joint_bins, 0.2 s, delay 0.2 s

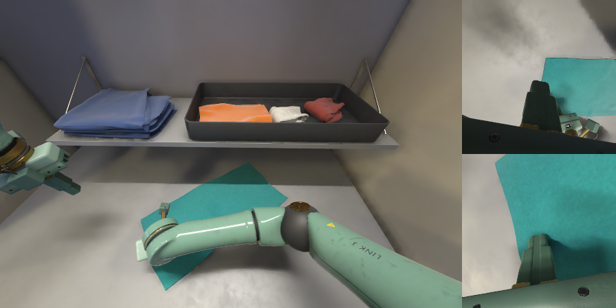R joints 60 -13 -98 82 56 -76 -79, 333 228 19, 25 41 -88, 43 -86 -28, 0. L joints 91 88 -81 118 126 -97 -91, 394 397 231, 13 -18 -97, 48 -85 22, 0. Torso joints 339. Base. Head 0 43. Camera 148 0 581, 73 0 -68, 0 -100 0

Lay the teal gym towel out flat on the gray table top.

127 126 128 127 130 129 127 0 128 128 128 128 128 128 128 0 128 128 128 128 128 128
